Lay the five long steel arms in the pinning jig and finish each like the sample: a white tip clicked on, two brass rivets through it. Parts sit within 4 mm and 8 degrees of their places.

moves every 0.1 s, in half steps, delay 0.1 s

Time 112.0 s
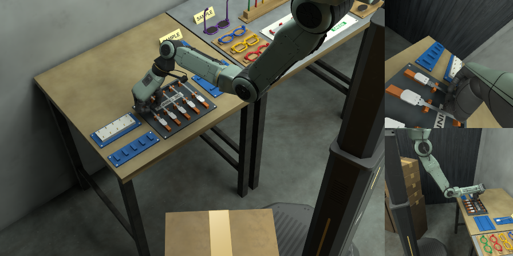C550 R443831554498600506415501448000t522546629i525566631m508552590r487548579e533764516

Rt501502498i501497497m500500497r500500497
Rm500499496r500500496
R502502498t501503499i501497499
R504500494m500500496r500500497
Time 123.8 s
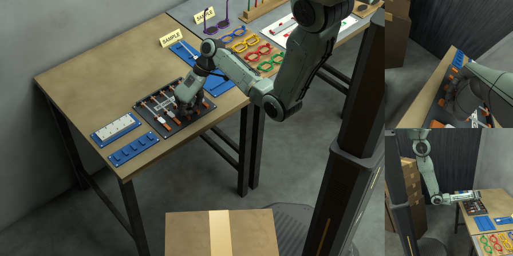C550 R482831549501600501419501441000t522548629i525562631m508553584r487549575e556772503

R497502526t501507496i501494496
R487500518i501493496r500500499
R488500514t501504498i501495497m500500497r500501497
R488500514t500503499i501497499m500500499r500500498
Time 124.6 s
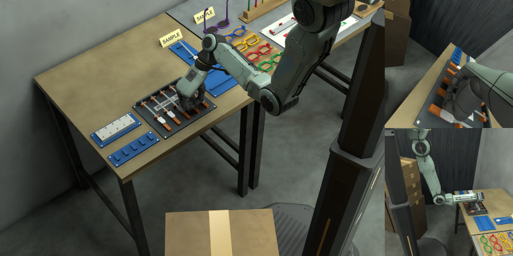C550 R484831557501600501419502441000t523547629i526561630m508553583r487550574e554771508

R542498497i500496498
R546502514t501506497i501496497
R537504527i501495497
R515504531t501506497i501494497
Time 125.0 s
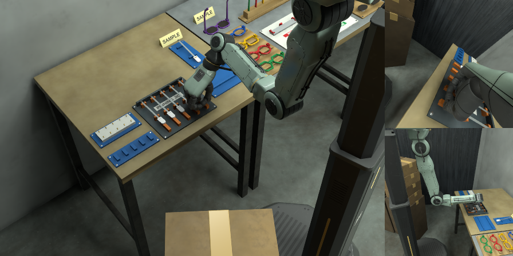C550 R492831557501600501419501441000t522548628i526562631m508553584r487550575e557772505

R495502526t501507496i501494496m500500499r500500499
R489500518t501505497i501495497m500500496r500500497
R490500514t500503499i500496498
R488500514m500500499r500500499
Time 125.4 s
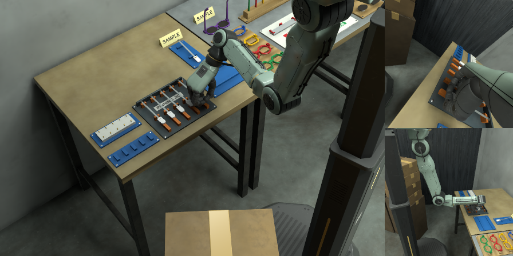C550 R493831562501600501419501441000t523548628i526562630m508553583r487550574e556771509

R488500512m500500502r500500502
R492500510m500500503
Rm500500503r500500502
R492502508i500498499r500499502
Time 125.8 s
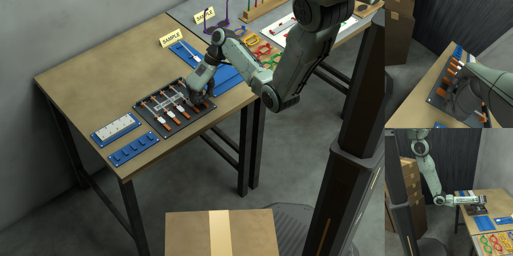C550 R493831564501600501419502441000t523547629i525561630m508553582r487550573e555771511

Rt500505498i501497499
Rt500506497i501497498
R496502504i501496498r500500499
R500502498t499507497m500500499
R504500494t499508497i500495498r500501499
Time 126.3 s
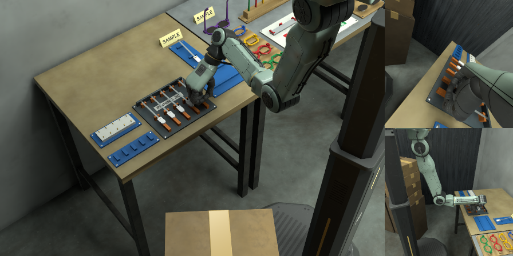C550 R493831564501600501419502441000t524547628i526561630m508553584r487549575e555771510

R504500490i501494497
R504500492t501508496r500501499
Rt501509496i501493496m500500499r500500499
hold
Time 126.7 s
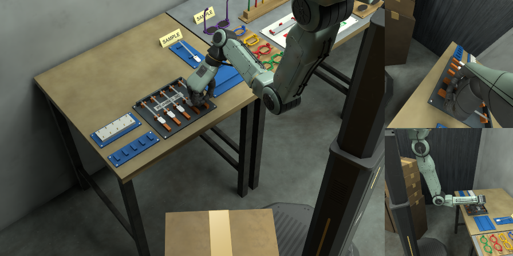C550 R493831562501600501419502441000t522548629i526561630m508553583r487550574e556771509

Rt502509495i501492495
Rt502509495r500500499
Rt502510495m500500499
Rt501508496i501493496m500500496r500501497
Rt501503498i501498498r500501497
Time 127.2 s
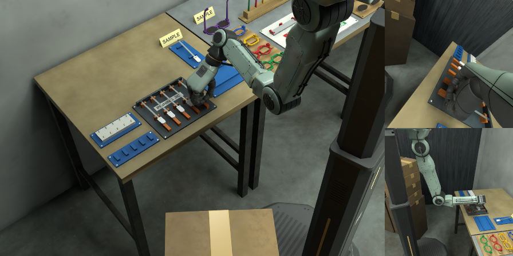C550 R493831562501600501419502441000t522548629i525561630m509553582r487550573e556771509

Rt500500499i500501500m500500496r500501497
Rm500501500r500500499
R500494500m500500502r500500501
R498482498r500499502
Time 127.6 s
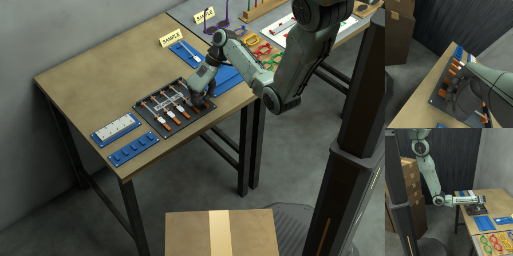C550 R493831562501600501419502441000t522547628i525563631m509553579r487551570e556771509

R488478496500502500500i500500499m500500502r500499503
R470482491500506500500t501497500i500504500m500500503r500499505
R446488484500510500500t500493500i499509500m499501505r500499507
R425494477500516500500t500493500i499509500m499501505r500499506
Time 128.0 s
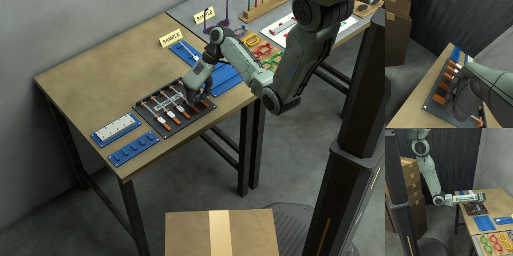C550 R489827561501600501417502444000t522546628i525565630m509553582r487549574e555771508

R413500473500518502500i499506500m500500506r500499504
R409500473500518502500r500500502
R409500471500518502500m500499503
R407500473500520502500
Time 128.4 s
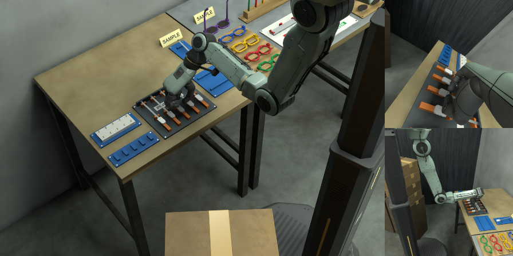C550 R470826555502600501411502455004t522540628i524573630m508553589r487548580e551771508

R407500471500520504500
R407500473500518504500
R409500473500518502500
R407500473500520502500t501501500
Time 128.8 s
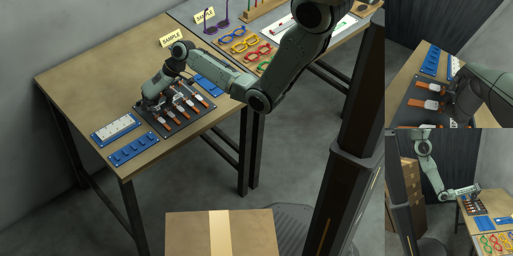C550 R449826549501600500405501468004t522539628i524573630m508552589r487548580e543769508

R409498473500518504500
R415498473500516504500
R433500478500514502500
R454500486502510502500
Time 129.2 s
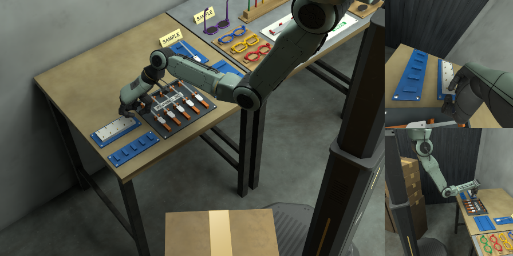C550 R430826543501600500402501481003t523540628i524573630m508552590r487548580e533766509

R476500495502506502500
R492500498
hold
hold
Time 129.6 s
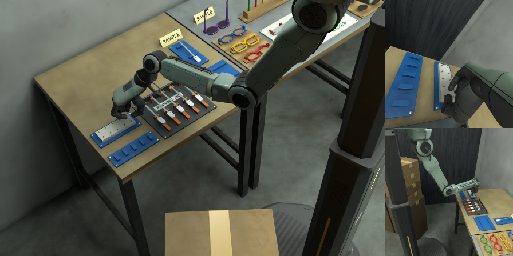C550 R426826542500600500401501485003t523540628i524573630m508552590r487548580e529764509

R500512500
R500522500
R500522500
R500516502
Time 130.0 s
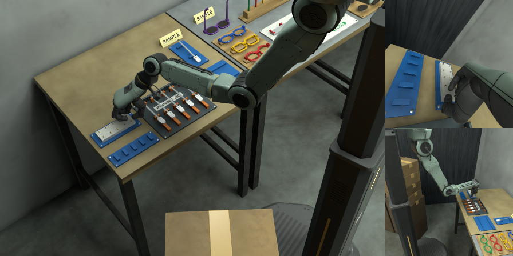C550 R426829541500600500401500485003t523540628i524573630m508552590r487548580e529764509

hold
R500502500
hold
Rt499502500i500498500
Rt499504500i500496500
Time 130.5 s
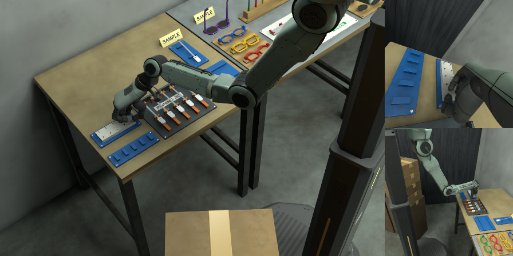C550 R426831542500600500401500485003t523540628i524573630m508552590r487548580e529764509

hold
Rt500503500i500496500
Rt500503500i500496500
hold
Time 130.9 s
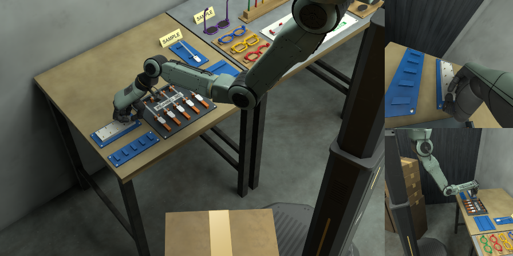C550 R426831542500600500401500485000t522545628i524569631m508552589r487548580e529764509

Rt500503500i500496500
Rt500503500
Rt500503500i500497500
Rt500499500i500500499
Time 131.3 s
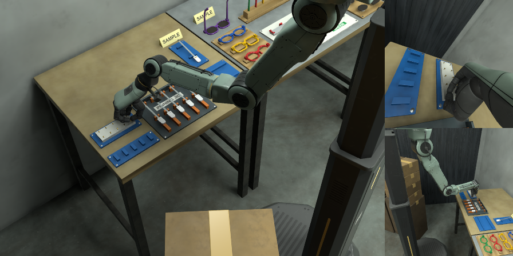C550 R426831542500600500401500485000t522548628i525565631m508552589r487548580e529764509

Rt501502499i501497498m500500498r500500498
Rt501503498i501496498m500500496r500500496
hold
R500496500m500500496r500500496
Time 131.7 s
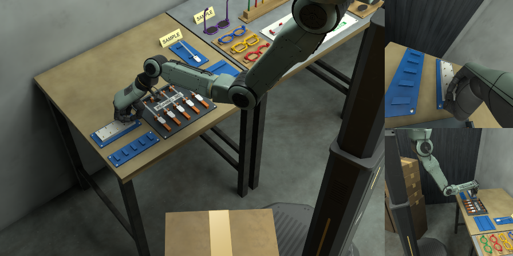C550 R426831542500600500401500485000t522548628i525564630m508552587r487549577e529764509

R502490500m500500496r500500497
R506480500m500500496r500500497
R514472500m500500496r500501497
R536476499m500500496r500501497
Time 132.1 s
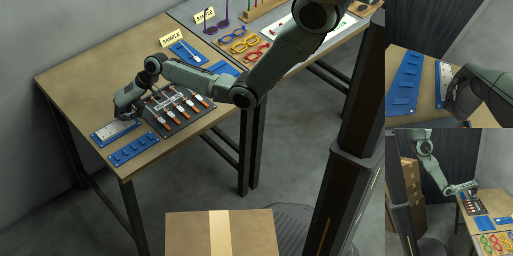C550 R426828542500600501401500485000t522548628i525564630m508553582r487549573e530765509

R566490498r500501497
R586498499m500501498r500501498
R594500499
R580502499
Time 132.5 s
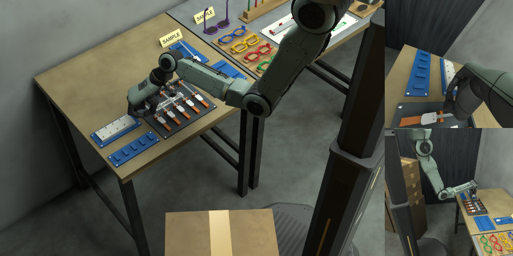C550 R439825542500600501401500485000t522548628i525564630m508553578r487550570e541769505

R554506500
R530508501
hold
R502502500
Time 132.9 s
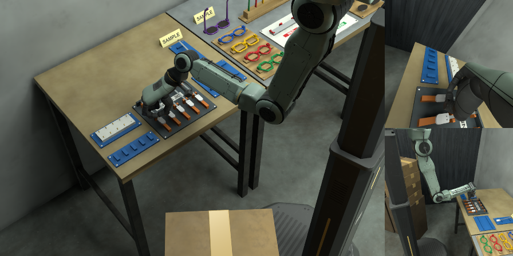C550 R452826542500600501401500485000t522548628i525564630m508554578r487550570e550772500

hold
hold
R500506500
R500512500
R500514500
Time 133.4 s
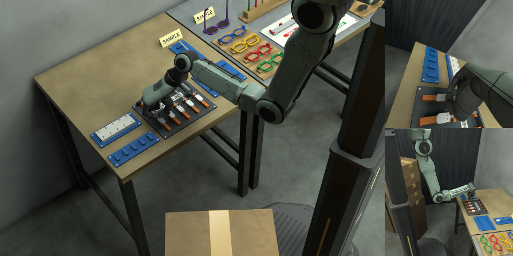C550 R452827542500600500401500485000t522548628i525564630m508554578r487550570e550772500

R502512500
hold
R500502498
hold
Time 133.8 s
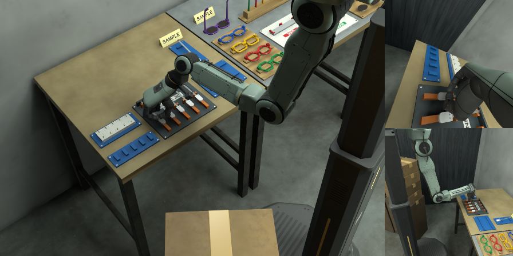C550 R452829542500600500401500485000t522548628i525564630m508554578r487550570e550772500

R500500500
Rt500502499
Rt500501500i500499500
Rt500499500i500501500
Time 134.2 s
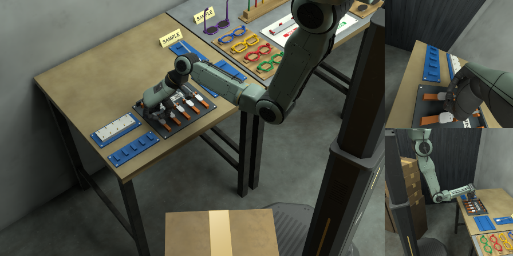C550 R452829541500600500401500485000t522548628i525564630m508554578r487550570e550772500

hold
Rt500499500i500502500
Rt500495500i499505500m500499505r500499504
Rt500493500i499507500m500499508r500499506
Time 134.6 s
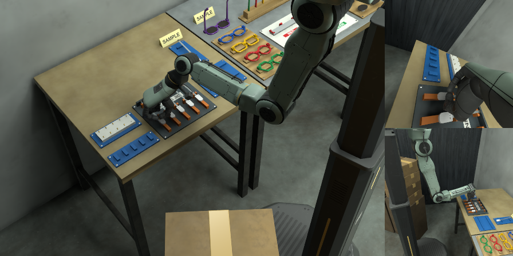C550 R452829541500600500401500485000t522547628i525565631m508554578r487550570e550772500

Rt500495500m500499509r500498507
Rm500500506r500499506
hold
R500498500m500500502
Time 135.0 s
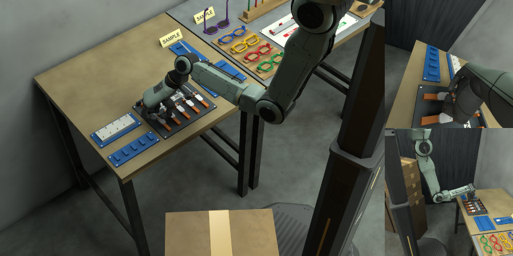C550 R452829541500600500401500485002t522541628i524572631m508552588r487548578e550772500

R498490500r500500501
R494482502
R474484505
R450492510
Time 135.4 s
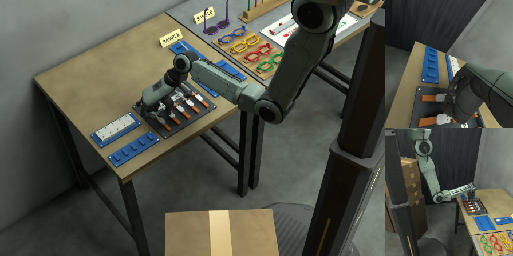C550 R451827542500600500401500485002t522541628i524572631m508552589r487548579e550772500

R423498515
R407500519
R403498521
R411498519
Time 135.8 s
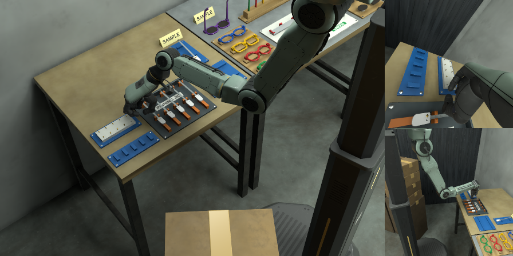C550 R434827545501600500401501484002t522541628i524572631m508552589r487548579e537768507

R436498514
R460498507
R482500503
hold
